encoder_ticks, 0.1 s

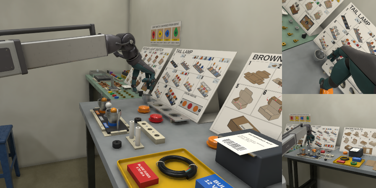R joints -34 98 249 -1 -60 3, 737 476 89, 0 2 -100, 85 52 1, 66, tips 15 7 122, 24 88 123, 6 88 123, -9 31 78, -18 33 70. Torso joints 510. Base. Camera 638 -459 282, 10 97 -23, 100 -9 3
1665,3161,249,2041,1360,2079,66,15,7,122,24,88,123,6,88,123,-9,31,78,-18,33,70,510,0,0,2048

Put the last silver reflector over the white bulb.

1638,3147,286,1992,1375,2147,66,15,7,122,24,88,123,6,87,123,-9,31,77,-18,33,70,510,0,0,2048
